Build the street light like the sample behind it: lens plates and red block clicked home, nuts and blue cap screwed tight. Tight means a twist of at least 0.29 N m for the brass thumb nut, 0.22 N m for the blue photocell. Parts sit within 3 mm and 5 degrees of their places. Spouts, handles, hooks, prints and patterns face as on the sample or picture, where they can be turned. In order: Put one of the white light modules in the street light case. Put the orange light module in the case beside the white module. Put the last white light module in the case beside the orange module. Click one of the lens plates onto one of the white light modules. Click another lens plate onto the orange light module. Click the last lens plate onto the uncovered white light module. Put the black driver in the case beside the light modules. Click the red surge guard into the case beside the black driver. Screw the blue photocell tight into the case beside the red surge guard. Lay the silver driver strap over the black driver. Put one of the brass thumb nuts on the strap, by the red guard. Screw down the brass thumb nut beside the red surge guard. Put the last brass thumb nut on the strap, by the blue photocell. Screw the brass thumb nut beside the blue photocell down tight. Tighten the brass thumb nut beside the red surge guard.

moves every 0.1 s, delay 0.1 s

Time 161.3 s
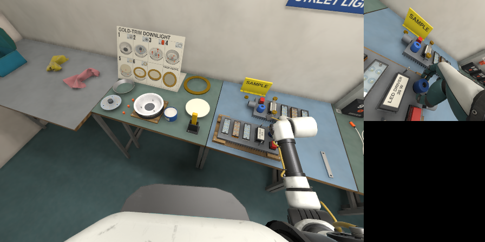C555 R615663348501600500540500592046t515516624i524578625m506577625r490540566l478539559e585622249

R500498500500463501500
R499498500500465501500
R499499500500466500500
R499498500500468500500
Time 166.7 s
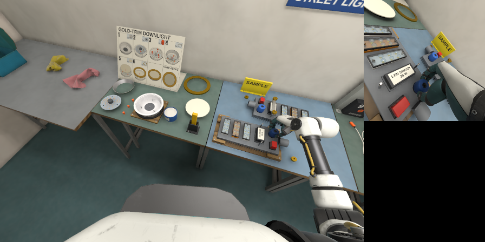C555 R615663348500600500492500600030t515523624i524569625m506569625r490542556l478542551e596615249

R499498499500532499500
R499498499500534499500
R499498499500536499500
R499498499500534500500
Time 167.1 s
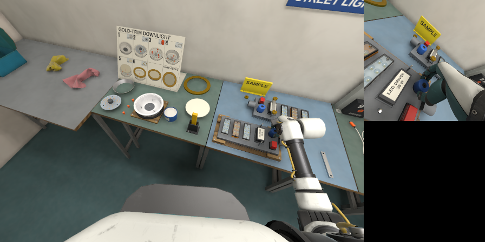C555 R615663348500600499534500594030t515524624i524569625m506569625r490542556l478542551e588620248

R499498499500528500500
R499498498500524500500
R499498498500522499500
R499498498500521499500
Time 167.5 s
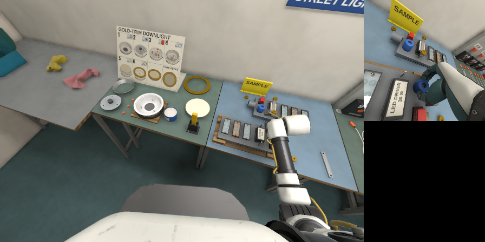C555 R615663348500600500567500574030t515524624i524569625m506569625r490542556l478542551e579625252

R499498499499521499500
R499498499499522500500
R499498499500522500500
R499498498500521500500
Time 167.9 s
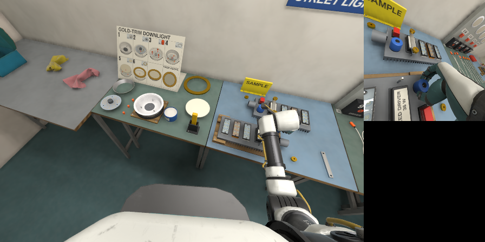C555 R615663348500600500587500549030t515524624i524569625m506569625r490542556l478542551e572626259

R499498498500521500500
R499498498500521500500
R499498498500522499500
R499498498500522499500
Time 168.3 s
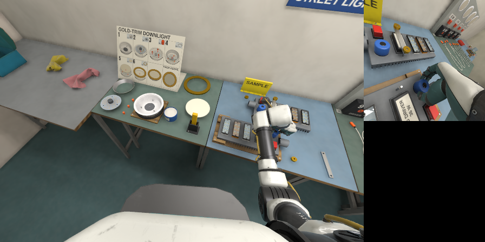C555 R615663348500600500597500526030t513524624i524569625m506570626r490542556l478542551e568625264

R500498498499522500500
R500498498500519500500t507522494m499486495r500501500
R499498498500514500500
R499497498500510500500t510523494
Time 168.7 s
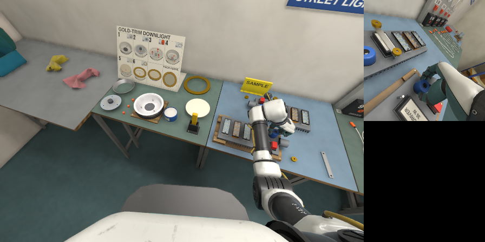C555 R616663348500600500600500500030t510524624i524568625m507570626r490542556l478542551e565623271

R499498498499508500500
R499498498500508500500
R499498498500508500500
R499498499500500500500t511523494
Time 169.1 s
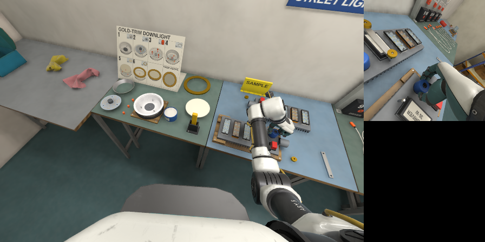C555 R615663348500600500599500489030t511524624i524568625m507570626r490543556l478542551e564622274

hold
Rt513523493
hold
hold
